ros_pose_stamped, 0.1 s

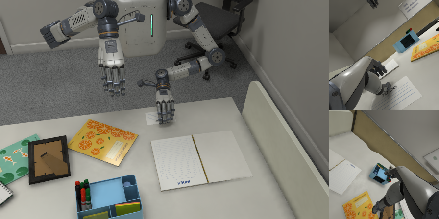R 515 -127 1113, 0 0 -100, 100 0 0, 96, tips 15 -12 123, 21 106 124, 4 106 125, -13 107 122, -28 104 102. L 395 35 778, 68 -9 -73, -73 10 -68, 29, tips 15 -25 124, 21 -70 126, 4 -69 125, -12 -70 122, -28 -72 109. Camera 1342 -150 1760, -71 15 -69, 19 98 1
right_pose: {position: {x: 0.5153, y: -0.1274, z: 1.1125}, orientation: {x: -0.707, y: -0.707, z: 0.000, w: 0.000}}
right_gripper: {position: 0.0960}
right_thumb: {thumb_x: 0.0149, thumb_y: -0.0120, thumb_z: 0.1231}
right_index: {index_x: 0.0211, index_y: 0.1056, index_z: 0.1242}
right_middle: {middle_x: 0.0039, middle_y: 0.1063, middle_z: 0.1253}
right_ring: {ring_x: -0.0126, ring_y: 0.1067, ring_z: 0.1216}
right_little: {little_x: -0.0282, little_y: 0.1043, little_z: 0.1022}
left_pose: {position: {x: 0.3954, y: 0.0349, z: 0.7782}, orientation: {x: -0.612, y: 0.702, z: -0.275, w: 0.242}}
left_gripper: {position: 0.0295}
left_thumb: {thumb_x: 0.0149, thumb_y: -0.0248, thumb_z: 0.1243}
left_index: {index_x: 0.0206, index_y: -0.0696, index_z: 0.1256}
left_middle: {middle_x: 0.0042, middle_y: -0.0690, middle_z: 0.1251}
left_ring: {ring_x: -0.0123, ring_y: -0.0701, ring_z: 0.1216}
left_little: {little_x: -0.0277, little_y: -0.0721, little_z: 0.1093}

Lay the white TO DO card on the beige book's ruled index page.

right_pose: {position: {x: 0.5155, y: -0.1273, z: 1.1125}, orientation: {x: -0.707, y: -0.707, z: 0.000, w: 0.000}}
left_pose: {position: {x: 0.3688, y: 0.0350, z: 0.7751}, orientation: {x: -0.612, y: 0.703, z: -0.272, w: 0.240}}
left_gripper: {position: 0.0382}
left_thumb: {thumb_x: 0.0147, thumb_y: -0.0159, thumb_z: 0.1254}
left_index: {index_x: 0.0206, index_y: -0.0697, index_z: 0.1256}
left_middle: {middle_x: 0.0042, middle_y: -0.0690, middle_z: 0.1248}
left_ring: {ring_x: -0.0123, ring_y: -0.0707, ring_z: 0.1216}
left_little: {little_x: -0.0276, little_y: -0.0719, little_z: 0.1093}
